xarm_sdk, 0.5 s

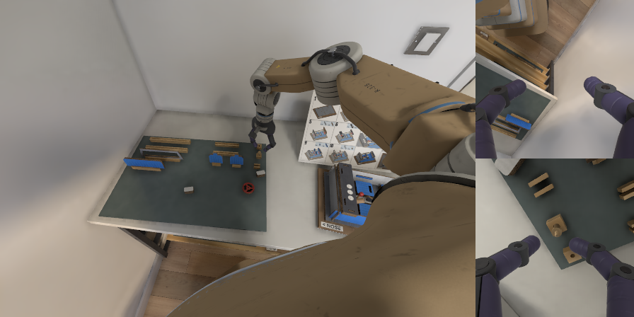R 472 -390 75, -2 0 -100, 92 40 -2, 29, tips 0 -23 146, 0 23 147. L 179 298 503, 0 1 -100, 4 100 1, 60, tips 0 39 146, 0 -38 146. Base. Head -31 52. Camera 81 -39 650, 53 -32 -78, -52 -85 0
right.set_servo_cartesian([472.1, -390.2, 75.3, -178.9, -0.3, 113.4])
right.set_gripper_position(199)
right.move_thumb(0.0, -23.3, 146.1)
right.move_index(0.0, 22.8, 146.7)
left.set_servo_cartesian([179.4, 297.7, 503.2, 179.6, 0.2, 177.6])
left.set_gripper_position(403)
left.move_thumb(0.0, 38.6, 145.8)
left.move_index(0.0, -37.8, 146.4)
base.move(0.0, 0.0, 0.0)
head.move(-31.5, 51.5)

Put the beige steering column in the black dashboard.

right.set_servo_cartesian([473.1, -390.6, 59.4, -179.8, 0.0, 113.5])
right.set_gripper_position(197)
right.move_thumb(0.0, -23.3, 146.2)
right.move_index(0.0, 22.9, 146.3)
left.set_servo_cartesian([179.4, 297.2, 503.2, 179.6, 0.1, 177.6])
left.set_gripper_position(406)
left.move_thumb(0.0, 38.8, 145.9)
left.move_index(0.0, -38.1, 146.4)
